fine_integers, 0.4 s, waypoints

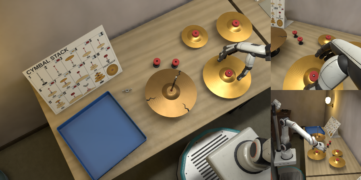R 471 -136 115, -9 50 -86, 100 3 -9, 113, tips 21 1 177, 30 133 178, 6 138 178, -17 138 172, -39 137 151. Camera 253 585 1335, 29 -20 -94, -55 -83 0
47145,-13555,11526,-18911,-18948,-4145,11344,2109,84,17654,2958,13320,17814,598,13796,17776,-1747,13798,17237,-3902,13668,15106

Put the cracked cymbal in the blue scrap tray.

48484,-9598,13228,-19729,-15240,-4016,7996,2103,1645,17646,3004,11512,17820,602,11838,17776,-1744,11633,17237,-3878,12078,15456
